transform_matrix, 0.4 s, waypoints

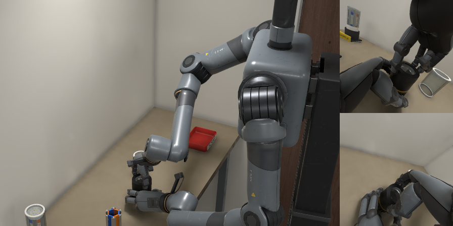R 448 -1 86, -1 1 -100, 60 -80 -2, 59, tips 17 12 124, 27 87 125, 6 88 124, -14 43 56. L 440 4 35, 38 -78 -50, -90 -44 -1, 76, tips 17 0 124, 28 -93 124, 6 -93 125, -13 -40 67. Camera 0 1388 1198, 22 -84 -50, -96 -26 3
right matrix: 0.802 0.597 -0.014 0.448 0.598 -0.802 0.013 -0.001 -0.003 -0.019 -1.000 0.086; gripper: 0.059; thumb: 0.017 0.012 0.124; index: 0.027 0.087 0.125; middle: 0.006 0.088 0.124; ring: -0.014 0.043 0.056
left matrix: 0.214 -0.899 0.382 0.440 -0.454 -0.438 -0.776 0.004 0.865 -0.007 -0.501 0.035; gripper: 0.076; thumb: 0.017 0.000 0.124; index: 0.028 -0.093 0.124; middle: 0.006 -0.093 0.125; ring: -0.013 -0.040 0.067

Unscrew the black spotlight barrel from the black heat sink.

right matrix: 0.801 0.599 -0.017 0.448 0.599 -0.801 0.014 -0.001 -0.005 -0.021 -1.000 0.085; gripper: 0.044; thumb: 0.020 0.049 0.114; index: 0.026 0.068 0.123; middle: 0.006 0.068 0.120; ring: -0.013 0.043 0.056
left matrix: 0.214 -0.899 0.381 0.440 -0.454 -0.437 -0.776 0.005 0.865 -0.007 -0.502 0.020; gripper: 0.077; index: 0.028 -0.093 0.125; middle: 0.006 -0.092 0.125; ring: -0.013 -0.040 0.066
